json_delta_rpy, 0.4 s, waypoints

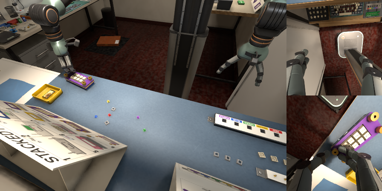R 362 -474 55, 1 0 -100, 77 64 0, 20, tips 0 -19 146, 12 18 146, -12 17 146. L 173 262 62, -1 -1 -100, -13 -99 1, 126, tips 0 75 145, 12 -74 147, -12 -74 147. Base. Camera 749 74 471, -61 -27 -75, -37 93 -3

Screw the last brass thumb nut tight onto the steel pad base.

{"right": {"position": {"x": 2.5, "y": -1.7, "z": 0.2}, "rotation": {"roll": -0.3, "pitch": 0.2, "yaw": 53.1}, "thumb": {"thumb_x": 0.0, "thumb_y": 0.1, "thumb_z": 0.0}, "index": {"index_x": 0.0, "index_y": 0.4, "index_z": 0.0}, "middle": {"middle_x": 0.0, "middle_y": 0.1, "middle_z": -0.1}}, "left": {"position": {"x": 0.1, "y": 0.0, "z": 0.0}, "rotation": {"roll": -0.1, "pitch": 0.0, "yaw": 0.0}}, "base": {"forward": 0.0, "left": 0.1, "turn_left": 0.0}}
